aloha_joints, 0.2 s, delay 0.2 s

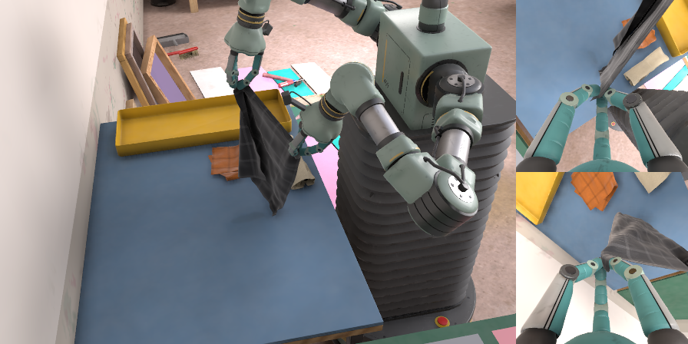R joints 118 5 -85 77 -124 125 103, 519 32 352, 27 -3 -96, -27 96 -11, 0, tips 0 -7 148, 7 6 149, -7 1 148. L joints 87 64 -55 134 -114 103 -48, 407 212 262, 36 -38 -85, -5 -92 39, 0, tips 0 5 148, 9 -6 149, -6 -3 149. Torso joints 311. Base. Camera 619 1151 961, -10 -78 -62, -98 16 -5
[1.526, 1.114, -0.966, 2.341, -1.987, 1.796, -0.842, 0.00, 0.000, 0.005, 0.148, 0.009, -0.006, 0.149, -0.006, -0.003, 0.149, 2.056, 0.084, -1.479, 1.352, -2.162, 2.182, 1.797, 0.00, 0.000, -0.007, 0.148, 0.007, 0.006, 0.149, -0.007, 0.001, 0.148, 0.311, 0.000, 0.000, 0.000]

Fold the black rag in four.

[1.644, 1.123, -1.002, 2.282, -1.947, 1.957, -0.983, 0.14, 0.000, -0.013, 0.137, -0.015, 0.009, 0.133, 0.019, 0.011, 0.132, 1.962, 0.111, -1.379, 1.468, -2.258, 2.211, 2.136, 0.12, 0.000, 0.011, 0.137, -0.017, -0.010, 0.132, 0.016, -0.009, 0.131, 0.311, 0.000, 0.000, 0.000]
